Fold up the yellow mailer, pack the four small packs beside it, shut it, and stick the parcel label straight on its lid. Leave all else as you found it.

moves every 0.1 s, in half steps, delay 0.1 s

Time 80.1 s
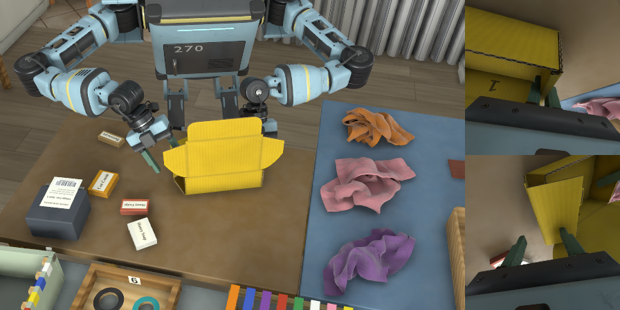C545 R464741483548583473588454514061e368702532 L522751495508587452599500516009e591701547

R548510508497500517500
R537520508494500533490
R517536505485502547500e573476459
R499546501477502556480
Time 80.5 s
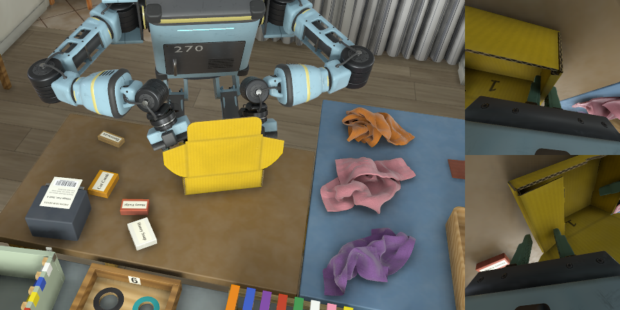C545 R473744484533589470594470516044e380702525 L522751495508587452599500516009e591701547

R484546499468504542500
R480540498464504523490
R482532496472502509495
R487522493484500502493
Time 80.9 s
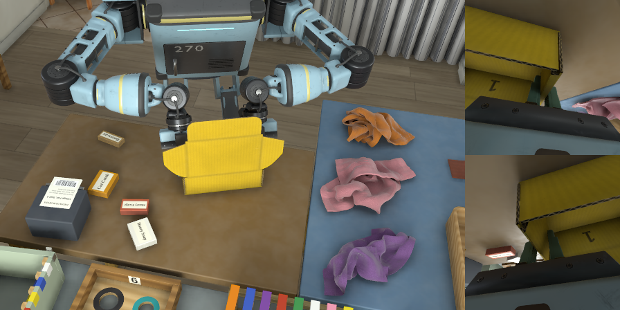C545 R471751484510586450599498517022e389701520 L522751495508587452599500516009e591701547

R490514493490500499500
R491510494492500500493
hold
hold
